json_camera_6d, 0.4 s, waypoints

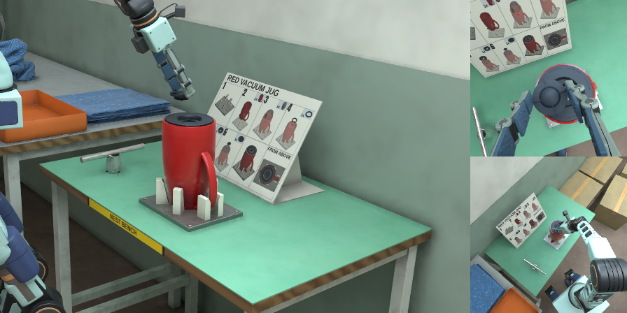R -134 -173 1606, 38 75 54, 55 29 -78, 55. Base. Camera 1391, 5 -95 -32
{"arm": {"position": [-0.134, -0.173, 1.606], "rotation": [0.745, -0.596, 0.300, 0.549, 0.292, -0.783], "gripper": 0.055}, "base": [0.000, 0.000, 0.000]}

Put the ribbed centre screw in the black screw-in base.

{"arm": {"position": [-0.117, -0.142, 1.597], "rotation": [0.797, -0.563, 0.218, 0.441, 0.297, -0.847], "gripper": 0.042}, "base": [0.000, 0.000, 0.000]}
